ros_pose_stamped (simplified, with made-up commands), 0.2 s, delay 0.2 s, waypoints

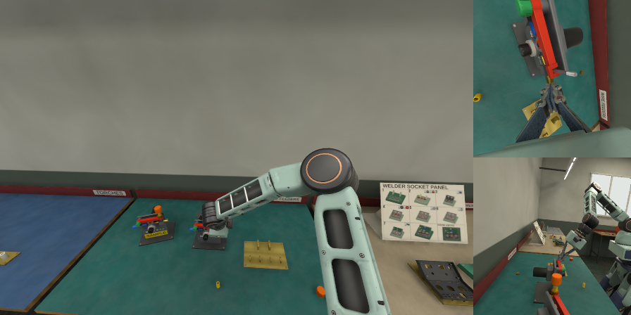R 501 301 143, 50 2 -87, 86 11 50, 0. Base. Camera 8 146 770, 88 18 -44, 20 -98 -1
pose: {position: {x: 0.5011, y: 0.3009, z: 0.1431}, orientation: {x: 0.643, y: 0.721, z: 0.179, w: 0.188}}
gripper: {position: 0.0000}
base: {forward: 0.0000, left: 0.0000, turn_left: 0.000}

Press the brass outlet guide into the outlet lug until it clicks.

pose: {position: {x: 0.5168, y: 0.2734, z: 0.1531}, orientation: {x: 0.700, y: 0.668, z: 0.209, w: 0.142}}
gripper: {position: 0.0005}
base: {forward: 0.0002, left: 0.0008, turn_left: 0.003}
